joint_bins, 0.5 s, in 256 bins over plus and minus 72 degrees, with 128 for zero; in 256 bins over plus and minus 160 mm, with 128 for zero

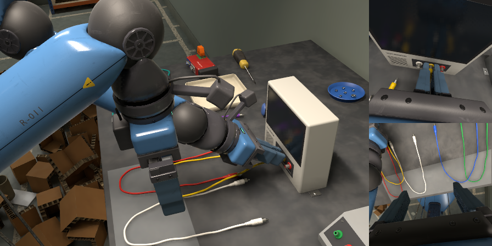R joints -25 8 107 4 -108 -163, 452 -30 217, 8 10 -99, 17 -98 -9, 94. L joints -10 16 47 119 22 73, 653 190 50, 79 20 -58, 24 -97 0, 10. Torso joints 832. Camera 504 -416 577, -4 82 -58, 100 0 -8

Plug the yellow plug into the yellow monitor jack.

128 128 128 128 128 128 255 128 128 128 128 128 128 79 128
